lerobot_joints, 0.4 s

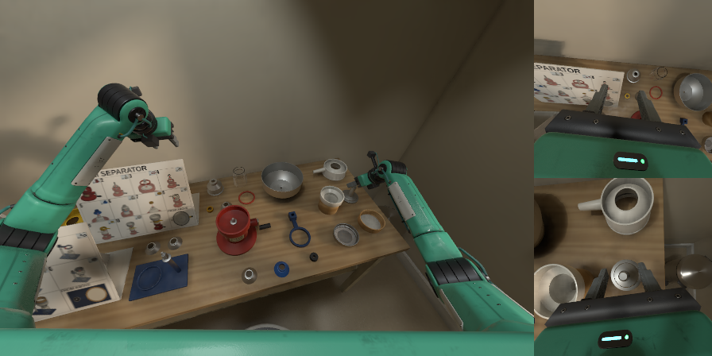R joints 34 32 -17 68 -131 67 -24, 749 -412 98, 47 21 -85, 40 -92 -1, 56. L joints 54 46 -34 109 -132 102 44, 655 339 389, 50 7 -86, 15 -99 1, 56. Torso joints 750. Base. Camera 138 1 762, 70 0 -72, 1 -100 0
{"right_j1.pos": 33.8, "right_j2.pos": 32.1, "right_j3.pos": -17.3, "right_j4.pos": 67.8, "right_j5.pos": -131.3, "right_j6.pos": 66.9, "right_j7.pos": -23.6, "right_grip.pos": 51, "left_j1.pos": 53.7, "left_j2.pos": 46.2, "left_j3.pos": -33.5, "left_j4.pos": 108.7, "left_j5.pos": -131.8, "left_j6.pos": 102.3, "left_j7.pos": 44.2, "left_grip.pos": 50, "t1.pos": 749.5, "forward.pos": 0.0, "left.pos": 0.0, "turn_left.pos": 0.0}

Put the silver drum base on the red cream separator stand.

{"right_j1.pos": 33.0, "right_j2.pos": 30.5, "right_j3.pos": -18.3, "right_j4.pos": 62.5, "right_j5.pos": -131.0, "right_j6.pos": 61.6, "right_j7.pos": -26.7, "right_grip.pos": 51, "left_j1.pos": 53.7, "left_j2.pos": 46.3, "left_j3.pos": -33.5, "left_j4.pos": 108.7, "left_j5.pos": -131.8, "left_j6.pos": 102.3, "left_j7.pos": 44.2, "left_grip.pos": 50, "t1.pos": 749.6, "forward.pos": 0.1, "left.pos": -0.2, "turn_left.pos": 0.0}
